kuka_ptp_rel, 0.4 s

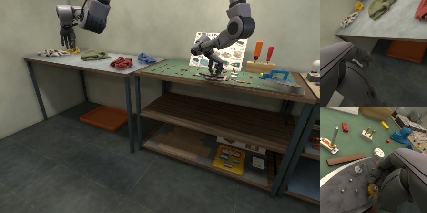R joints -29 1 101 -33 -87 118, 174 -384 832, 1 0 -100, -36 -93 0, 19, tips 6 29 124, 22 61 124, 5 65 125, -12 41 57, -27 38 52. L joints 21 21 80 23 -65 -4, 593 425 985, 0 0 -100, -100 0 0, 96, tips 15 12 123, 26 -105 124, 5 -106 125, -16 -106 122, -40 -102 103. Torso joints 611. Base. Camera -694 491 1141, 80 -43 -43, -47 -88 1

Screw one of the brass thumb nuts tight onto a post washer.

R: PTP_REL {A1 0.08, A2 0.03, A3 -0.02, A4 0.02, A5 -0.04, A6 -0.02}
R: GRIP(32.6)
R: SET_thumb({thumb_x 6.4, thumb_y -8.8, thumb_z 0.3})
R: SET_index({index_x 1.3, index_y 10.7, index_z 0.7})
R: SET_middle({middle_x 0.0, middle_y 5.8, middle_z 0.3})
R: SET_ring({ring_x 0.1, ring_y -1.0, ring_z 4.9})
R: SET_little({little_x -0.1, little_y -1.4, little_z 4.8})
L: PTP_REL {A1 0.10, A2 -0.04, A3 -0.09, A4 -0.03, A5 0.01, A6 -0.03}
